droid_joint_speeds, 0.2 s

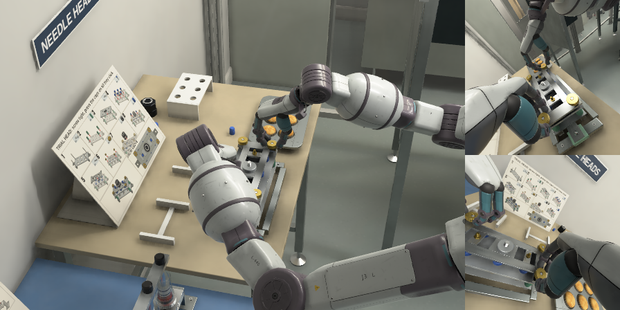R joints 39 37 -23 108 28 -85 30, 706 -273 140, 1 -2 -100, 100 -2 1, 24, tips 21 35 153, 34 80 154, 9 79 154. L joints 65 18 -50 77 74 -77 -40, 749 -41 138, 0 1 -100, -15 99 1, 24, tips 22 -35 153, 34 -79 155, 9 -80 154. Torso joints 554. Base. Camera 117 1130 1349, 35 -68 -64, -90 -44 -3

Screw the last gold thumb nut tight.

[0.11, 0.30, -0.05, -0.29, 1.32, 0.62, -1.68, 0.71, 0.001, -0.034, 0.003, 0.000, 0.029, 0.000, 0.000, 0.029, 0.000, -0.39, 0.03, 0.26, 0.66, -1.31, 0.17, 1.95, 0.71, -0.003, 0.031, 0.005, -0.004, -0.035, 0.000, 0.000, -0.026, 0.000, 0.000, 0.000, 0.000, 0.00]
